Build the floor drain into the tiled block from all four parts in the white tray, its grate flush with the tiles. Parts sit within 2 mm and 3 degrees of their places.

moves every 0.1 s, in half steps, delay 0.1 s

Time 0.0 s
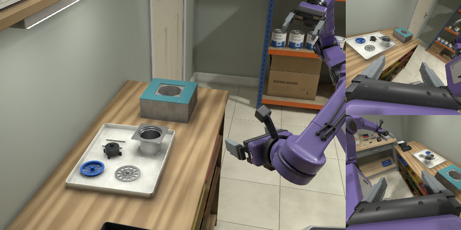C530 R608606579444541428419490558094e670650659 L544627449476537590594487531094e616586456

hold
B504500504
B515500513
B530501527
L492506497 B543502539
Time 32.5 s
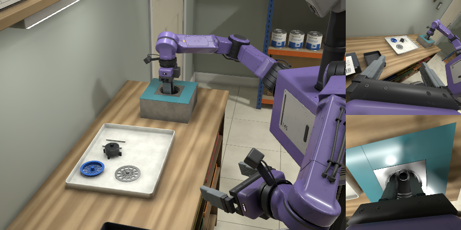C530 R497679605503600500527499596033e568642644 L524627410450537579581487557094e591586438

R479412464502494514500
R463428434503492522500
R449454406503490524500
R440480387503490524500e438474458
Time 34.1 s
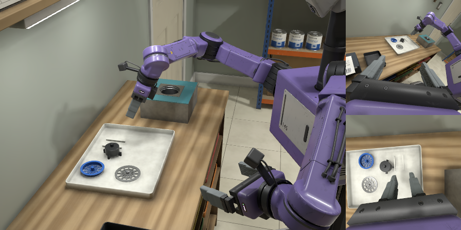C530 R463664541457590503508500600033e534628608 L524627410450537578581487558094e591586438

R433544422501490526500
R443550453501492522500
R457546478500494516500
R473532494
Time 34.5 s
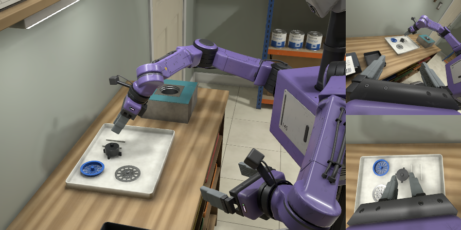C530 R452670527445584502503500600033e528631596 L524627410450537578581487558094e591586438

R488516500501498506500
hold
R500500500500500502500
hold
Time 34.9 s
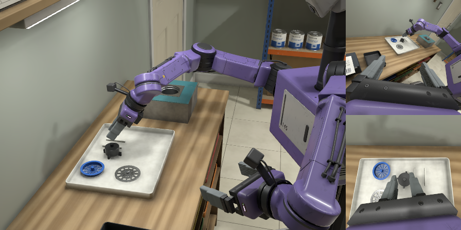C530 R449674526442581501502499600033e528634595 L524627410450537579581487557094e591586438

hold
hold
R492514501
R488528500
R486540500
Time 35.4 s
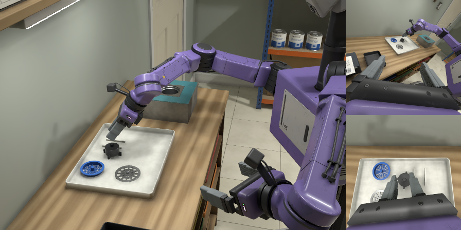C530 R448675526442581501502500600033e527634595 L525627410450537579581487557094e591586438

R488542500
R492536501
R496530501
hold
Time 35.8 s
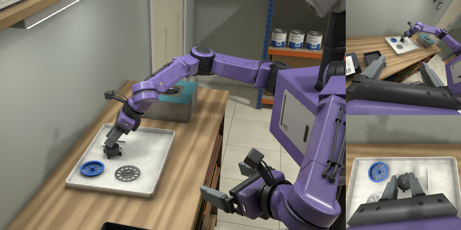C530 R446682526442581501502500600033e527638594 L524627410450537579581487557094e591586438

hold
R500502500
hold
R500500500500500500467
